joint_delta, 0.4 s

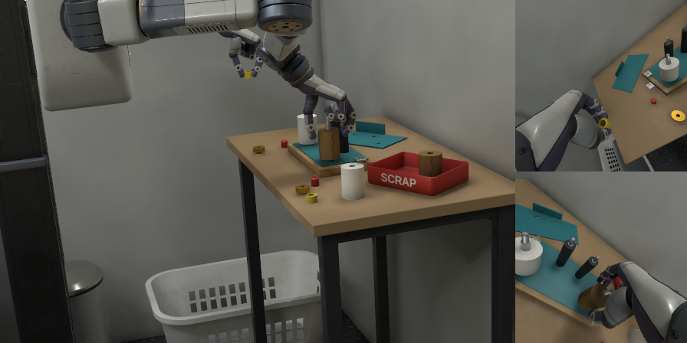R joints 94 26 -114 108 -134 68 -81, 547 -53 90, 0 0 -100, 100 -1 0, 56, tips 15 11 124, 24 82 126, 6 82 125, -10 41 66, -22 39 60. L joints 115 83 -121 132 57 -61 59, 459 323 178, -1 0 -100, -100 -1 1, 14, tips 15 -32 124, 23 -61 126, 6 -60 125, -10 -43 56, -22 -41 51. Torso joints 696. Base. Camera -4 -1795 540, 21 94 -28, 97 -24 -8

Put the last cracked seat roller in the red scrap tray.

R492498497496491497504499t500500500i500500500m500500500r500500500l500500500 L500500500500500500500486t501491498i500506498m501502498r500500500l501501501 B500500500
